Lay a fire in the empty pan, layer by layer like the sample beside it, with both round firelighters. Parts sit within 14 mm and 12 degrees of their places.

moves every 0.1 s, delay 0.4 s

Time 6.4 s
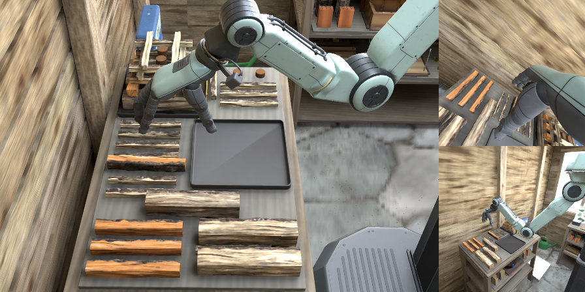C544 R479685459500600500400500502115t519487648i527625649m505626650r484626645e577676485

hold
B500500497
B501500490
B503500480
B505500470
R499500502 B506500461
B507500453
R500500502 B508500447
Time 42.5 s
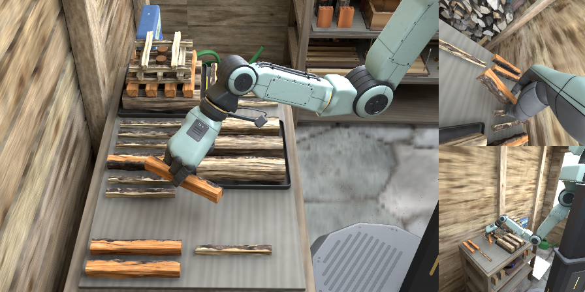C544 R482726466471594518446500416011t520536648i520580650m508554576r487552567e587699506

R534500526501519499500
R534500526500519500500t501515496i503483495
R535501526501519500500
R535501526501519499500
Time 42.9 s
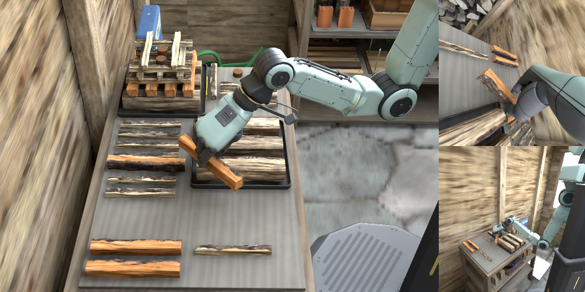C544 R498724477477594526425500434011t520536648i520580650m508554576r487552567e603704511

R534502526501518499500
R533504526501518499500
R534505526501519499500
R533507525501518499500
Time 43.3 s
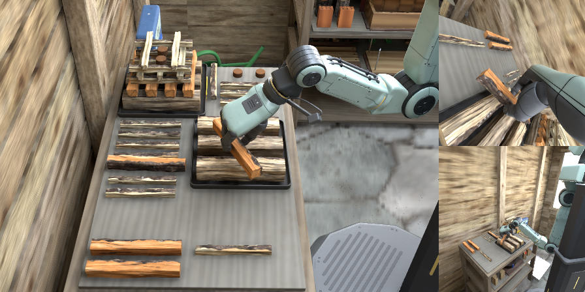C544 R513724489485594531409499458011t520536648i521579650m508554576r487552567e618706515

R527510521501516499500
R519511515501512499500
R510508508501506499500
hold
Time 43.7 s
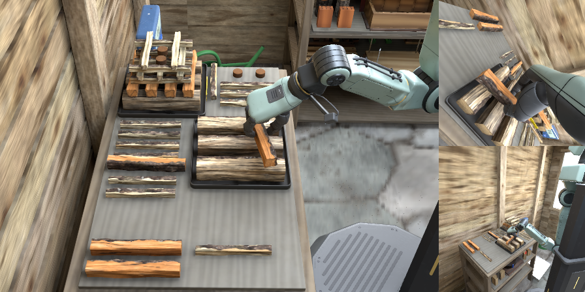C544 R528725501494594534401499485011t520536648i521579650m508554576r487552567e631706521

hold
hold
R499506500500500500500
R498511500
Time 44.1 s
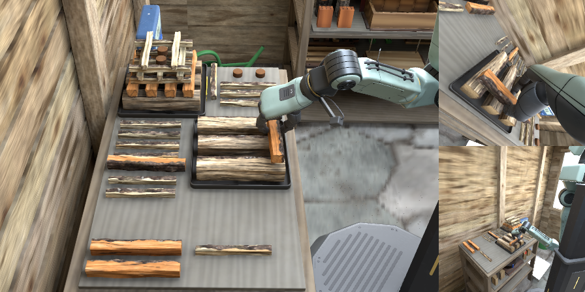C544 R535729507500594534400500499011t520536648i521579650m508554576r487552567e639705524

R499510500
R500506500t501512497i501488497
R500503500t500504499i500496499
R500502500t500499500i500501500
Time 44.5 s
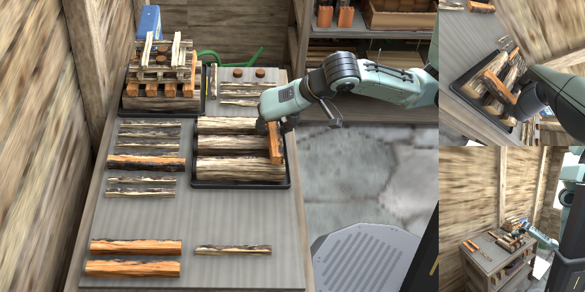C544 R535731507500594535400500499011t520536648i521579650m508554576r487552567e639705524

hold
Rt500499500
Rt500499500i500501500
Rt500497500i500503500
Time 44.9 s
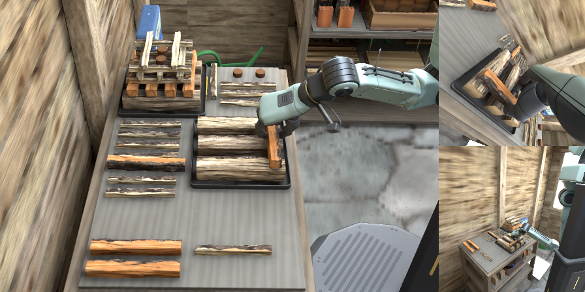C544 R535733507500594535400500499012t520535649i520580650m508554576r487552567e640705525

Rt500497500
Rt500497500m500500501r500499501
R499493499t500498500i499500500m500499507r500498506
R498479497500497500500
R492472490501492500500t500498500m500500507r500499507
R481475477502487500500m500501505r500499507
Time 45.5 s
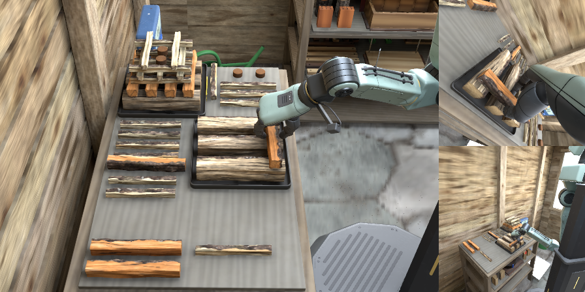C544 R535733507500594535400500499018t519532649i520583650m508554576r487552567e640705525

R471482466502483500500t500499500m500501504
R467489461502481500500r500499504
R466495461502481500500m500500503
R466499461501481501500r500500501
